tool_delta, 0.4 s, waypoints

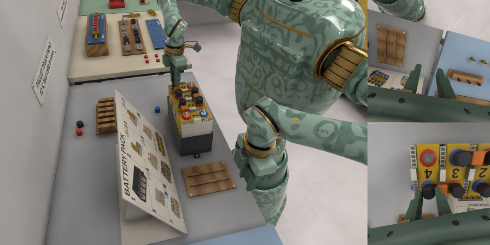R -29 570 862, -1 100 -1, 44 0 -90, 26. L 168 557 388, 0 100 0, 24 0 -97, 32. Base. Camera 772, 1 68 74, 100 -1 0

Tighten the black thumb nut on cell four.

R501501501501500598474 L499500499499500500500 B500500500
